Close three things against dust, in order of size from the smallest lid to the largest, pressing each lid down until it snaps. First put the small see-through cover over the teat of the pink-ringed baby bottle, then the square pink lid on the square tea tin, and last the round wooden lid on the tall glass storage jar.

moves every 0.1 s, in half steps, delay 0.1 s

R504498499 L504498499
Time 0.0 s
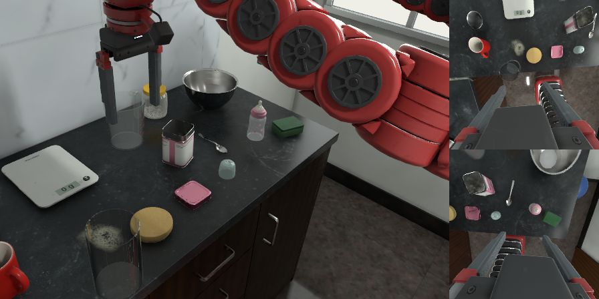C535 R542606512500600500566500575080e587537491 L470588400500600500566500575080e508526369

R500506494501498502500
R497520486504496505494
R490542474505494509500
R485566461508492514495
R478566455510486515500e518568463 Le498496505
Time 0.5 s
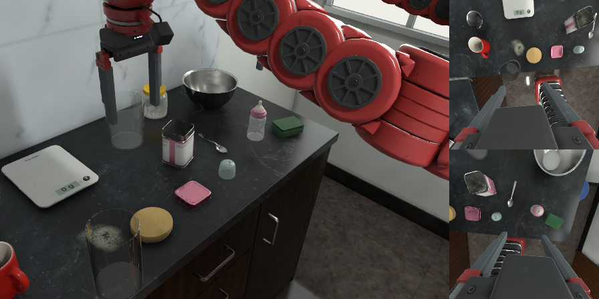C535 R540612508496600503563500577069e589542488 L470588400500600500566500575080e508526369

R479548463510488513500e508584458
R486528475506494510500e495594453
R489514489504498509500e481590450
R495518491e471584441
R505526490501500504500e471570442
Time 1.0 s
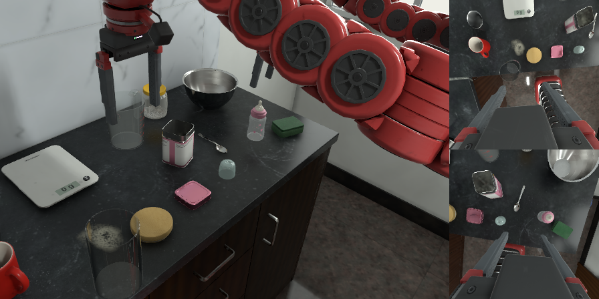C535 R535619503488599507559502581069e588560477 L470588400500600500566500575080e508525369

R508530486501500502500e479554452
R503526486503498503500e487538460
R497520486e486530465
R497520486504496505500e488528468
R491534478505494509496e483544444
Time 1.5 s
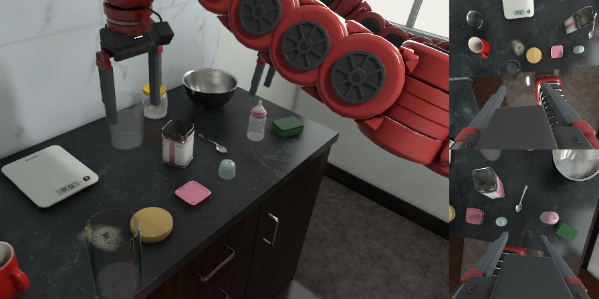C535 R535625500485599508558502582069e585569467 L470588400500600500566500575080e508525369

R482556464508492514500e481568411
R476586445511488517495e476594383
R474600437514486520500e487608378 Le497498503
R473606435517486521500e503610385 Le498496505
R473604435517486521500e517610401 Le497506503
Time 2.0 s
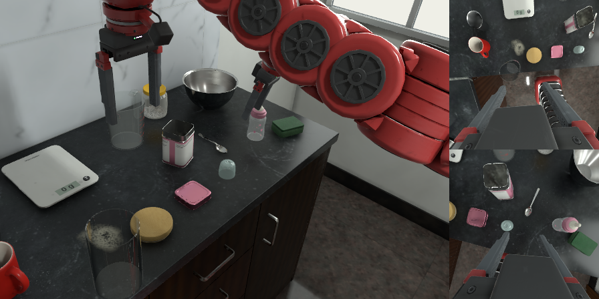C535 R530643490472595513550504587064e582587445 L470588400500600500566500575080e508525369

R472602438517486521500e530600411
R472598440517486521500
R475586445514488520500
R482564458511490517500
R488540470507494512500 L503496501
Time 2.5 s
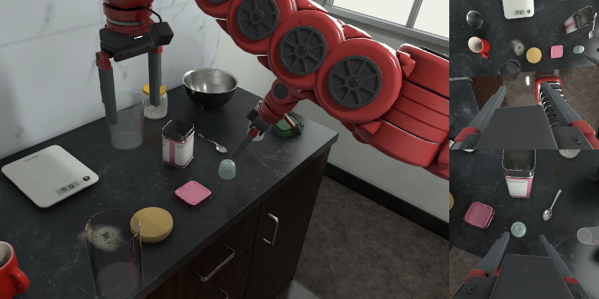C535 R524663477457588519541501591064e589605429 L470588400500600500566500575080e507526369

R494518485
hold
hold
hold
L504498499
hold
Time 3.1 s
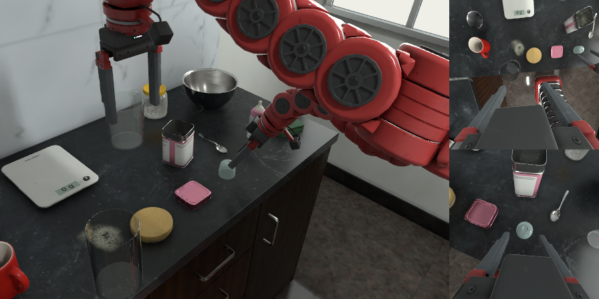C535 R523666476454587520540500592064e590607427 L470588400500600500566500575080e507526369

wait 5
R504496500
hold
R504496500
hold
hold
R499504503
R495512504500500500497
R488526507
R482536509500498500500
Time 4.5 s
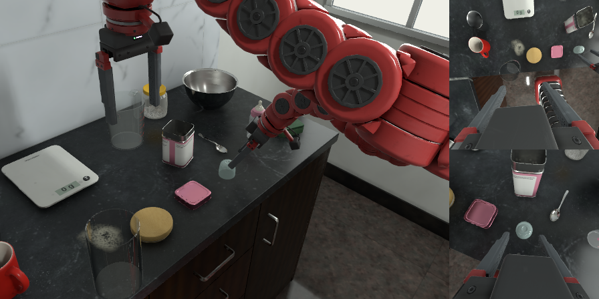C535 R522667476454587520540500592063e590608429 L470588400500600500566500575080e507526369

R479544512501498502497
R479542512
R483534511
R490524506
R495510504
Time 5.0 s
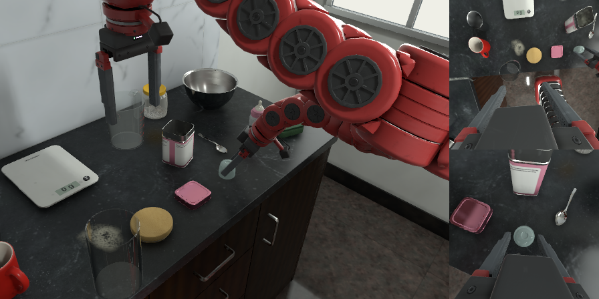C535 R517677478455587520539500592058e589611436 L470588400500600500566500575080e507526369

hold
hold
R502498499500500500497
hold
hold
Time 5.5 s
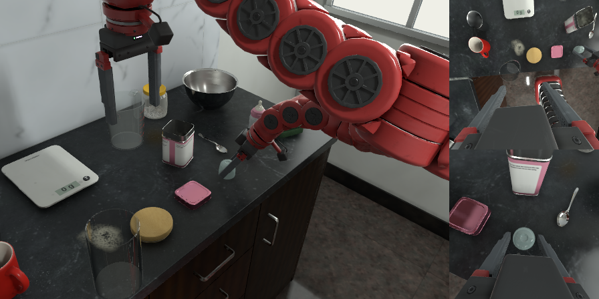C535 R517678479454587520539500592058e589612436 L470588400500600500566500575080e507526369

hold
hold
hold
hold
R502498499500500500497
hold
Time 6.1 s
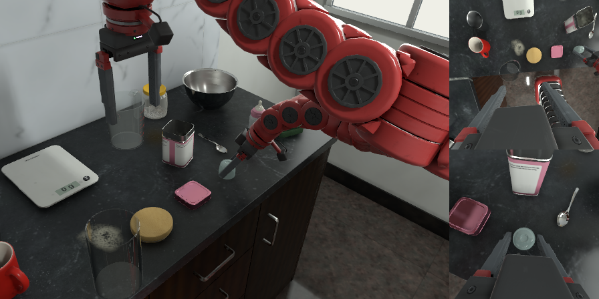C535 R517678479454587520539500592052e589612436 L470588400500600500566500575080e507526369

R503498501500500500497
hold
R504496500500500500497
hold
R502498499500500500497
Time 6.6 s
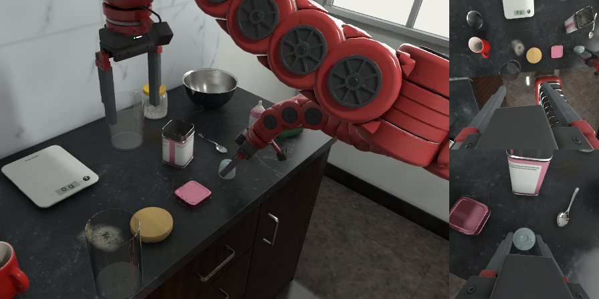C535 R517678479454587520539500592046e589612436 L470588400500600500566500575080e507526369

R502498499
hold
hold
R502498499500500500497
hold
hold
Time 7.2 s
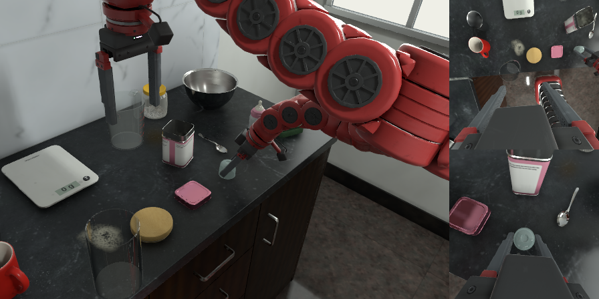C535 R517678478455587520539499592044e589612436 L470588400500600500566500575080e507526369

hold
R503486501
R506472504
R510448515501504502500
R517428532501508502500
R524410555500514500500
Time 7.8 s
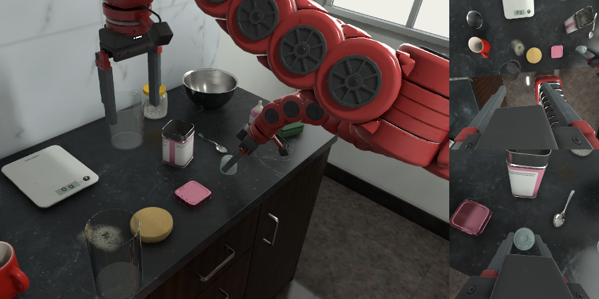C535 R518670481454586521541500591044e589609435 L470588400500600500566500575080e507526369

R532402571500516500500
R537396584500520500500
R541396589500522500500
R544402592499522498500
R545412599501522497500
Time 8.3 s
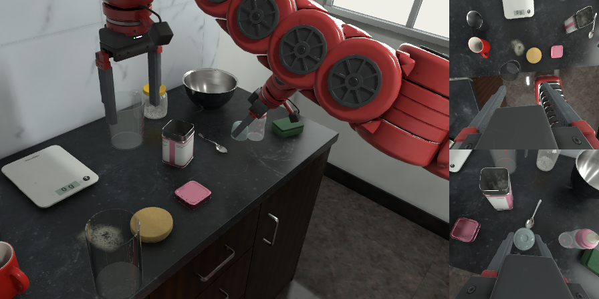C535 R526650497457586527553500585044e586600441 L470588400500600500566500575080e507526369

R550434607501522497500e498460572
R555456614499522498500
R556474618500520500500
R555486614500520500500
R546492592500516500500 L504496500
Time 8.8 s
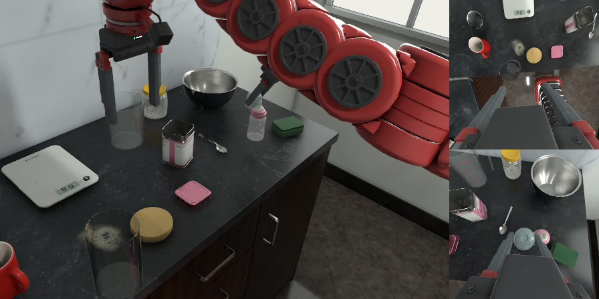C535 R536641521463587533566499575044e588594459 L470588400500600500566500575080e507526369

R534494566500512500500
R520494535
hold
R503496503
hold
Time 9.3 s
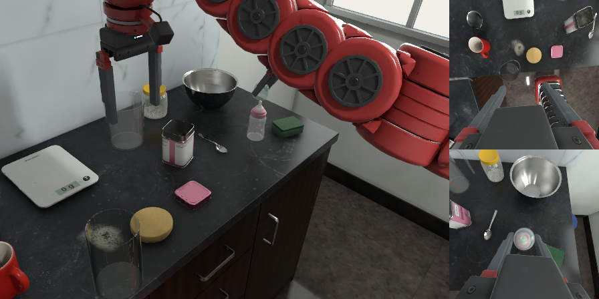C535 R540640530465587535570499572044e591593466 L470588400500600500566500575080e507526369

hold
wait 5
R504508499
R504518499
R506536498501500502500
R506546498
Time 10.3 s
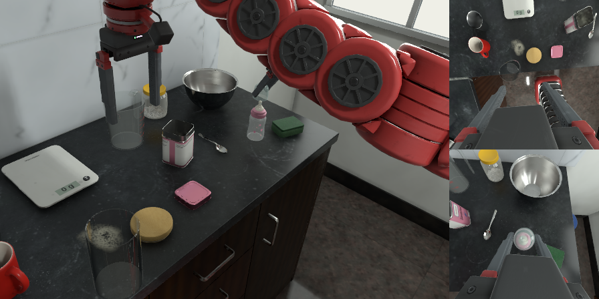C535 R540642530465587535570499572044e591595466 L470588400500600500566500575080e507526369

R506544498
R502532499
R502516499502500499496
R504508499500500500508
R504500499
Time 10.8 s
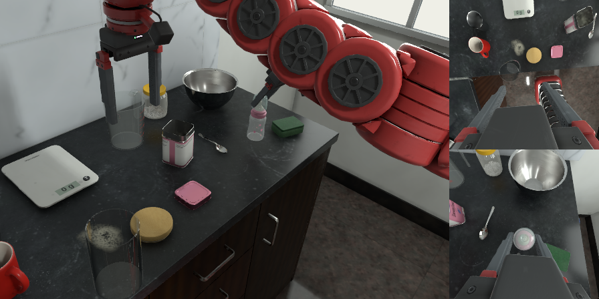C535 R541650530465587535570499572045e593599465 L470588400500600500566500575080e507526369

R502498499500500500508
hold
R502498499500500500508
hold
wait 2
R504498500500500500508
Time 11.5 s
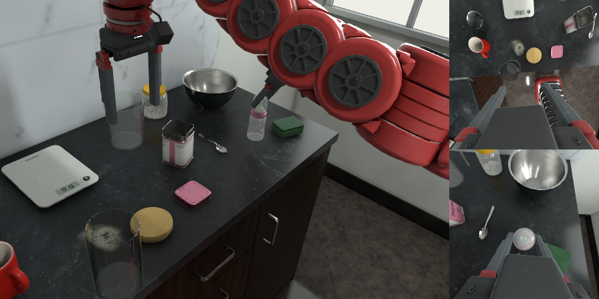C535 R541650530465587535570499572046e593599465 L470588400500600500566500575080e507526369

R504500500
R504506500
R503510501
R503510501
R503508501
hold
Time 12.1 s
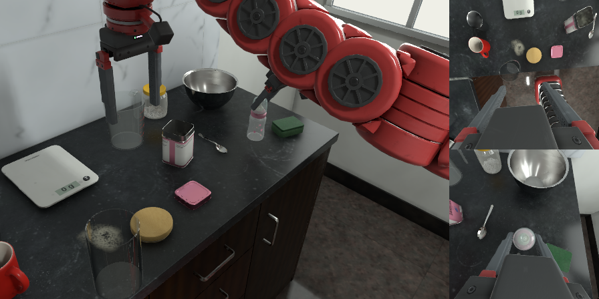C535 R541652530465587535570499572046e593600465 L470588400500600500566500575080e507526369

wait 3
R502498499
hold
hold
R502498499500500500516
hold
hold
